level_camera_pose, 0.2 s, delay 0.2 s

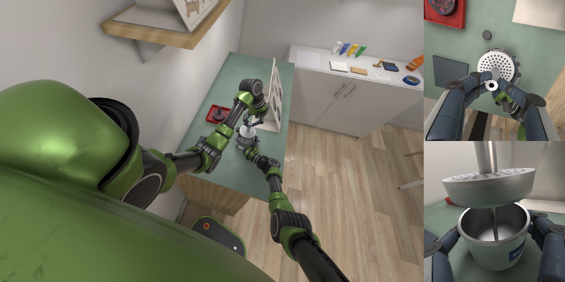R 206 802 528, -14 20 97, 99 0 14, 96, tips 0 -57 145, 12 56 146, -12 57 146. L 210 662 532, -10 100 2, 97 10 -21, 8, tips 0 12 144, 12 -12 146, -12 -13 146. Base. Camera 850, 0 84 54, 100 0 0
R551700382486520597599500514096t500500500i500500500m500500500 L552665383490600502597510479008t500500500i500500500m500500500 B500500500

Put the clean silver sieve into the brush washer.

R552702382486521597599500514082t500528500i500481500m500480500 L552668383489599503597511480000t500489495i500510496m500512495
